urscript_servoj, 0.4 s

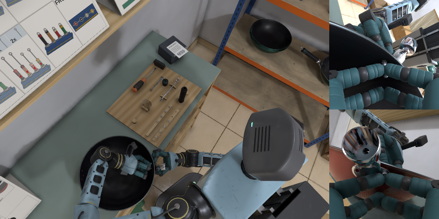R joints -16 2 -42 89 134 -40 -73, 304 169 62, 37 87 31, 83 -47 32, 0, tips 19 -7 109, 19 8 109, -19 4 109, -19 -7 119. L joints 62 70 -90 106 -47 79 -146, 285 181 69, -56 -66 -51, -72 7 69, 0, tips 19 7 109, 19 -7 109, -19 -6 109, -19 6 109. Torso joints 727. Base. Camera 105 348 1090, 32 -34 -88, -60 -80 9
servoj([-0.2774, 0.0317, -0.7301, 1.5473, 2.3455, -0.6988, -1.2666]) # right
rq_move(255) # right
set_thumb([0.019, -0.007, 0.109]) # right
set_index([0.019, 0.008, 0.109]) # right
set_middle([-0.019, 0.004, 0.109]) # right
set_ring([-0.019, -0.007, 0.119]) # right
servoj([1.0797, 1.2149, -1.5778, 1.8545, -0.8154, 1.3736, -2.5499]) # left
rq_move(255) # left
set_thumb([0.019, 0.007, 0.109]) # left
set_index([0.019, -0.007, 0.109]) # left
set_middle([-0.019, -0.006, 0.109]) # left
set_ring([-0.019, 0.006, 0.109]) # left
set_torso([0.727])
set_base([0.000, 0.000, 0.0000])

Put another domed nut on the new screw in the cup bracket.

servoj([-0.2759, 0.0302, -0.7322, 1.5480, 2.3435, -0.6933, -1.2645]) # right
set_thumb([0.019, -0.005, 0.106]) # right
set_index([0.019, 0.004, 0.107]) # right
set_middle([-0.019, 0.003, 0.108]) # right
set_ring([-0.019, -0.005, 0.117]) # right
servoj([1.0927, 1.2235, -1.5961, 1.8641, -0.8153, 1.3512, -2.6105]) # left
set_thumb([0.019, 0.004, 0.108]) # left
set_index([0.019, -0.002, 0.105]) # left
set_middle([-0.019, -0.003, 0.107]) # left
set_ring([-0.019, 0.003, 0.107]) # left
